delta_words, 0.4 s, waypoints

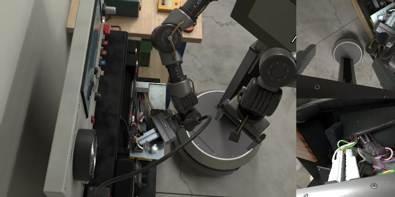R 61 1227 461, -87 22 -44, -45 0 89, 5. L 308 888 368, 0 100 0, -67 0 74, 110. Camera 1271, 6 88 46, 100 -7 0

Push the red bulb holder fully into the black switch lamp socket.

R down 15 near 1 tipright 1 close 5 L left 2 down 1 near 2 tipaway 0
